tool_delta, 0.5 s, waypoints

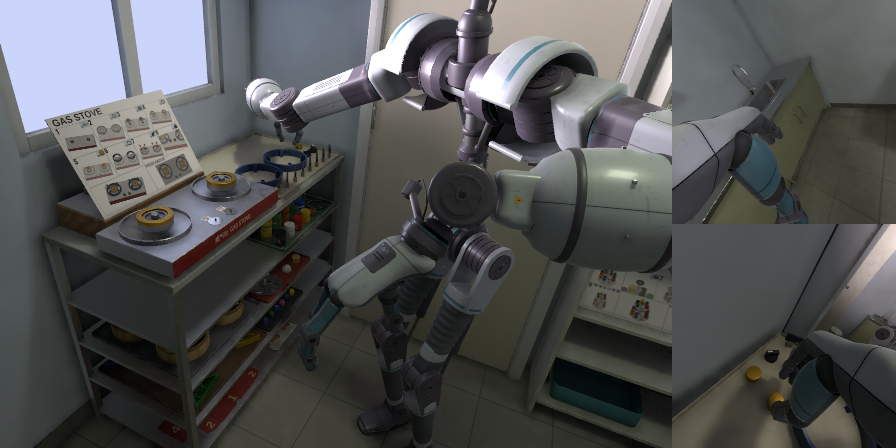R -160 687 1912, 6 99 12, 98 -4 -20, 40, tips 22 28 153, 30 88 155, 6 89 155. L 61 462 477, 0 100 0, 91 0 42, 119, tips 22 14 152, 30 -130 154, 6 -130 154. Base. Camera 755, 4 50 86, 100 -7 0

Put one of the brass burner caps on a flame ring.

R496497536500500500501t500500500i500499500m500498500 L500500500 B500500500
